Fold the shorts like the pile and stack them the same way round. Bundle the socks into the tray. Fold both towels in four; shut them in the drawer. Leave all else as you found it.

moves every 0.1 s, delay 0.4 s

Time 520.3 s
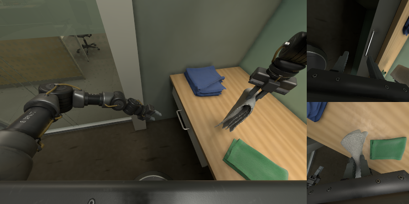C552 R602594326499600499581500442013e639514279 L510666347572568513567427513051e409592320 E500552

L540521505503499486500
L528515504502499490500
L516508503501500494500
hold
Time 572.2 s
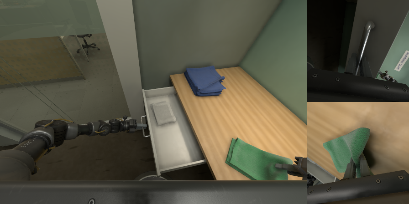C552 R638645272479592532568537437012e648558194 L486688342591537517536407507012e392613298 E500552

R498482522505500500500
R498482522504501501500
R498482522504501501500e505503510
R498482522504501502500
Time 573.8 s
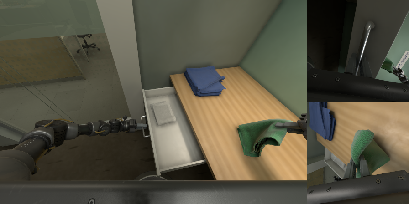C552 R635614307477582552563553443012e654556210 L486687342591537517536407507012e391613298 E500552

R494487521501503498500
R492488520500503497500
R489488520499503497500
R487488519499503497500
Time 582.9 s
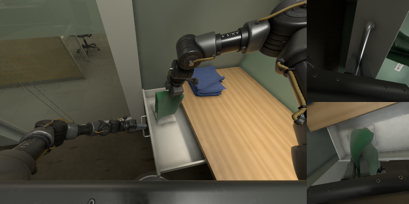C552 R523619359494595530518531406011e580527326 L486687342591537517537407507012e392613298 E500552

hold
hold
hold
hold
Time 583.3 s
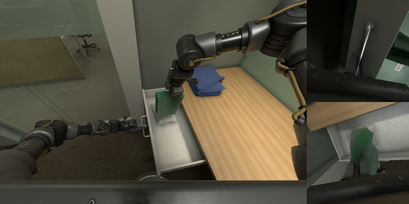C552 R523619358494595530518531406011e581527326 L486687342591537517537407507012e392613298 E500552

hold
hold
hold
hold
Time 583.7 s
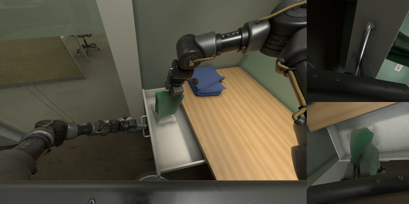C552 R523619358494595530518531406011e581527326 L486687342591537517537407507012e392613298 E500552

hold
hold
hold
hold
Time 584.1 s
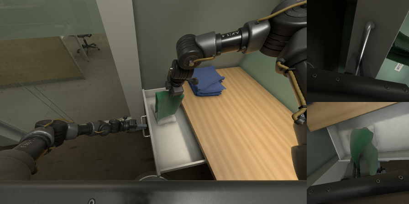C552 R523619358494595530518531406011e581527326 L486687342591537517537407507012e392613298 E500552

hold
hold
R500504500500502501500
R501508500500504501500
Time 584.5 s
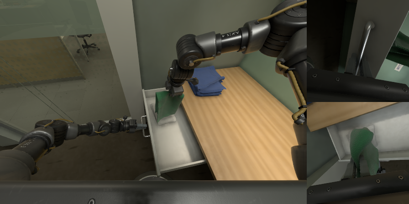C552 R523619358494595530518531406011e581527326 L486687342591537517537407507012e392613298 E500552

R501513499500506502500
R501514499500508503500
R501515497500509503500
R501515496500509503500
R501515496501508503500
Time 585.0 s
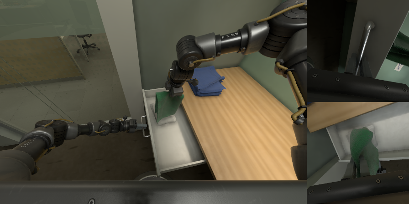C552 R523621358495595530514531406011e581529327 L486687342591537517537407507012e392613298 E500552

R502515496501508503500
R502515496500507503500
R501514495500506502500
R501514494501504502500
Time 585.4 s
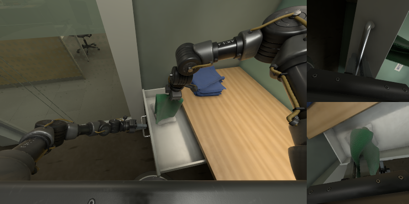C552 R524626357494595531502531405011e581534328 L486687342591537517537407507012e392613298 E500552

R501514492501503501500
R502513491501503501500
R501512491
R502511490500502501500
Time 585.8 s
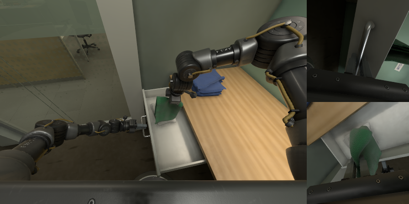C552 R524632355494594532492532405011e582539329 L486687342591537517537407507012e392613298 E500552

R502509489500501501500
R503508488501500500500
R502507487
R502507486501499500500
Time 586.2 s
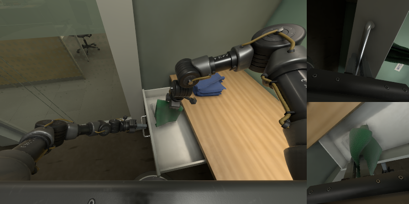C552 R525637352494594533489533406011e582543329 L486687342591537517537407507012e392613298 E500552

R502506487
R503506486501499500500e499499500
R503506486e495500501
R503505486501499499500
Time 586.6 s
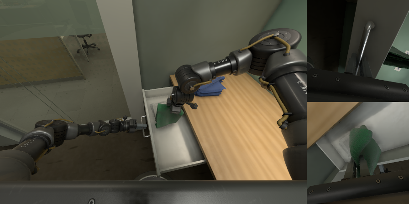C552 R526640347494594534489534407011e582545329 L486687342591537517537407507012e392613298 E500552

R503505487501499499500
R503506487501499500500
R502506487501499500500
R502504489
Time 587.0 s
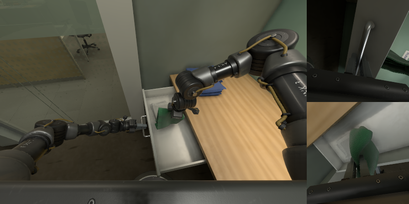C552 R527642341493593535490535407011e581545330 L486687342591537517536407507012e392613298 E500552

R501503492
R501502496500499500500
hold
hold
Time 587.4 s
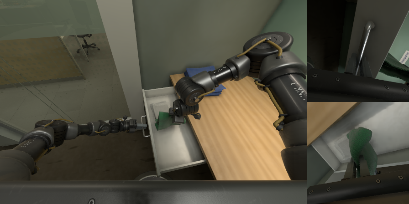C552 R528644335493593537492536407011e580547330 L486687342591537517536407507012e391613298 E500552

hold
hold
hold
R500504498
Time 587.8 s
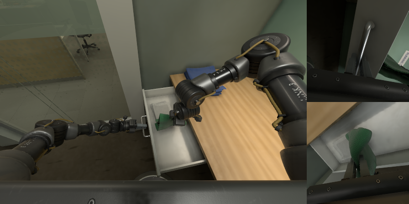C552 R528644334493593536493536407011e580547330 L486687342591537517536407507012e392613298 E500552

R501507495
R501510492500499499500
R501512490501498499500
R501514489501498499500
R501514489501498499500
R501514489500498499500
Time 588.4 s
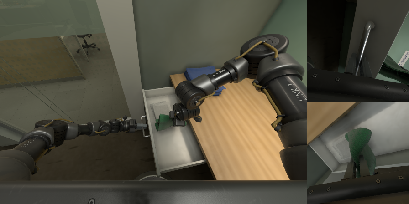C552 R528646333493593536493536407011e580549330 L486687342591537517536407507012e392613298 E500552

R501513489500497499500
R502514488
R502513489500498499500
R502513489500498499500
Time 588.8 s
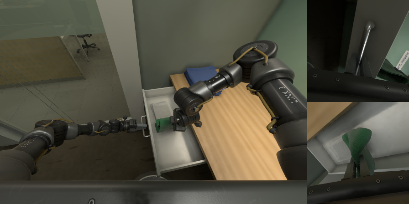C552 R529651328493593537496537407011e577554331 L486687342591537517536407507012e392613298 E500552

R501513489500497499500
R501514488500497499500
R501514488499498499500
R501514489499498499500
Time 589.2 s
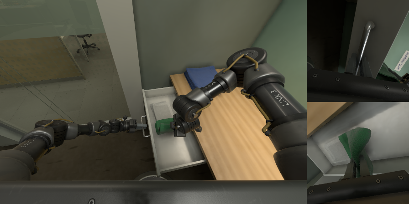C552 R529656324493593536500536407011e575559331 L486687342591537517536407507012e392613298 E500552

R502514489500498499500e493511500
R502513489500498499500
R501514488499497499500
R501514489498497499500
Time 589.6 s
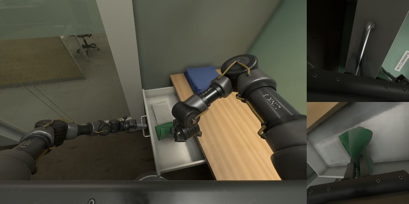C552 R530661319493593535503536407011e573565330 L486687342591537517537407507012e392613298 E500552

R502514490498498499500
R502514490498498499500
R501514490499497499500
R501514489499497499500
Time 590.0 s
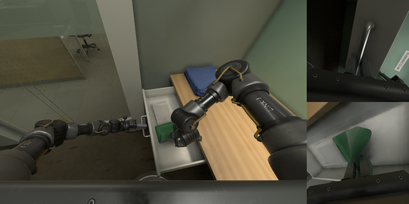C552 R530666314493594534507535406011e572570330 L486687342591537517537407507012e392613298 E500552

R501514489499498499500
R501515489498498499500e503518494
R501515490498497499500e509522491
R502515490498497499500e510521491
